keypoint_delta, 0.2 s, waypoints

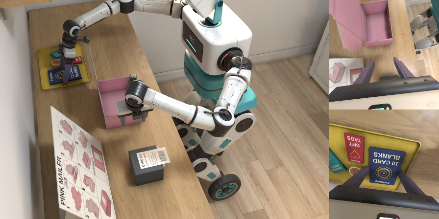R -490 1179 1395, -29 95 -10, 32 0 -95, 108. L -113 1051 963, -11 93 36, 96 0 29, 70. Base. Camera 1199, 1 72 70, 100 -1 0

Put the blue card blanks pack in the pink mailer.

R500492500503500491497500509 L500500500 B500500500
